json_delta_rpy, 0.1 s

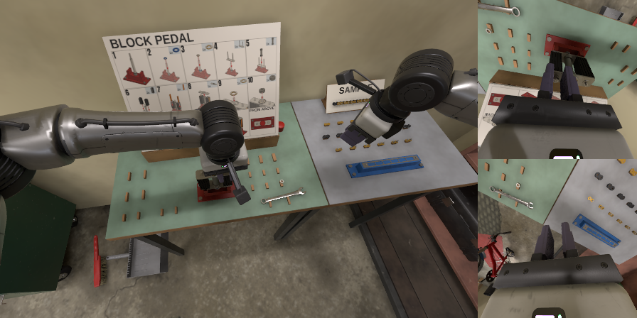R 480 -317 203, 13 12 -98, 66 -75 0, 17. L 455 -11 141, 0 0 -100, -6 100 0, 16. Base. Head -8 60. Camera 226 -10 604, 49 -7 -87, -14 -99 0

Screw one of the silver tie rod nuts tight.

{"left": {"position": {"x": 0.9, "y": -2.8, "z": 0.0}, "rotation": {"roll": 0.0, "pitch": 0.0, "yaw": 12.7}}}
